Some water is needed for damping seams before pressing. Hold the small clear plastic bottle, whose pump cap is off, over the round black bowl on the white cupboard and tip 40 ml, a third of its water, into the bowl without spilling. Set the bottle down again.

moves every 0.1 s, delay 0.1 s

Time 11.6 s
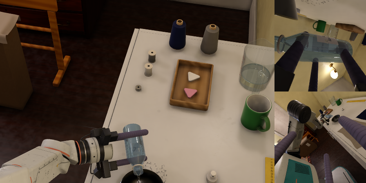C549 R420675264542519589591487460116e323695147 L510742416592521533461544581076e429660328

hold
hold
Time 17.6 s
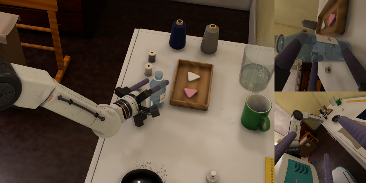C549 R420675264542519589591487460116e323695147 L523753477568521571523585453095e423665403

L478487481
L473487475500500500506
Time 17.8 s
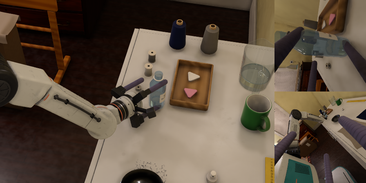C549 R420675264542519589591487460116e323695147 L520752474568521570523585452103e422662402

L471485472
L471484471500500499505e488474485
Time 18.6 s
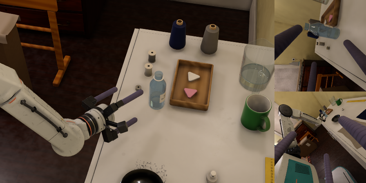C549 R420675264542519589591487460116e323695147 L500741454568521570524584452114e412642391

hold
hold
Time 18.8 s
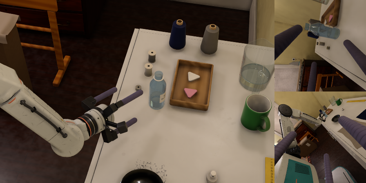C549 R420675264542519589591487460116e323695147 L500741454568521570524584452114e412642390

hold
hold
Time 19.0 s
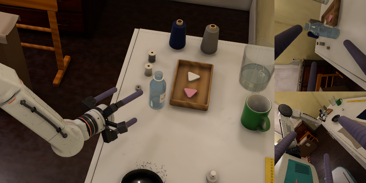C549 R420675264542519589591487460116e323695147 L500741454568521570524584452114e412642390

hold
L499499499
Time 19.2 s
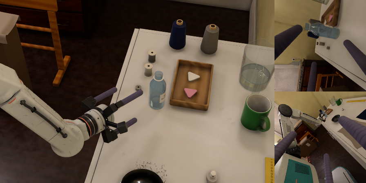C549 R420675264542519589591487460116e323695147 L500741454568521570524584452114e412642390

hold
hold
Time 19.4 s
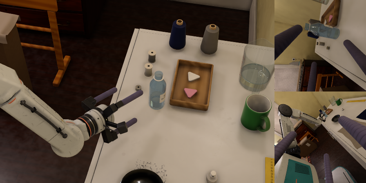C549 R420675264542519589591487460116e323695147 L500741453568521570524585452114e412642390

hold
hold
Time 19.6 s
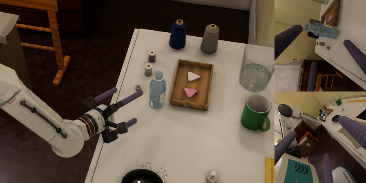C549 R420675264542519589591487460116e323695147 L500741453568521570524585452114e412642390

hold
hold
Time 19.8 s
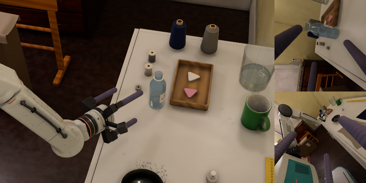C549 R420675264542519589591487460116e323695147 L500741453568521570524585452114e412642390

hold
hold
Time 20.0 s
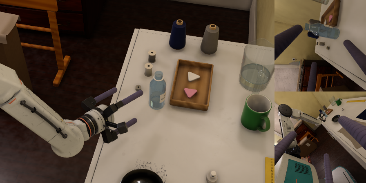C549 R420675264542519589591487460116e323695147 L500741453568521570524585452114e412642390

hold
hold
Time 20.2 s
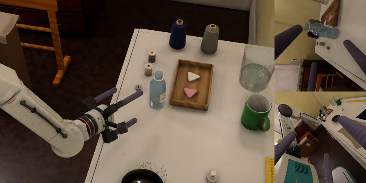C549 R420675264542519589591487460116e323695147 L500741453568521570524585452114e412642390

hold
hold
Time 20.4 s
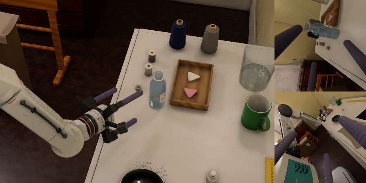C549 R420675264542519589591487460116e323695147 L500741453568521570524585452114e412642390

hold
hold
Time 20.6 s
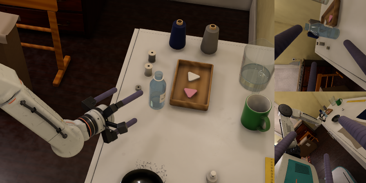C549 R420675264542519589591487460116e323695147 L500741453568521570524585452114e412642390

hold
hold
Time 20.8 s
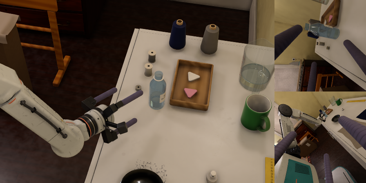C549 R420675264542519589591487460116e323695147 L500741453568521570524585452114e412642390

done
